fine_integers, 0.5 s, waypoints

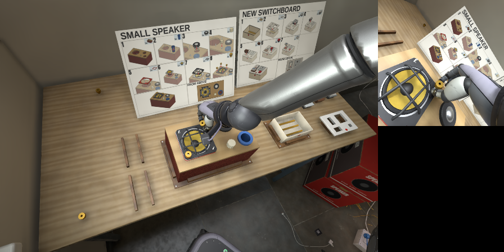R 449 -311 139, 0 1 -100, 88 -47 0, 3, tips 13 27 104, 13 48 105, 5 37 60, -8 34 54. Base. Camera 346 -8 630, 23 -47 -85, -82 -57 9
44855,-31076,13895,-26945,-16077,-75,276,1298,2710,10403,1332,4829,10532,520,3664,6021,-823,3427,5351,0,0,0

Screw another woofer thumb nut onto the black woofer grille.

45027,-31072,13820,-31361,1834,-22,322,1291,2775,10387,1335,5114,10529,519,3667,6065,-823,3427,5451,-8,-2,-3
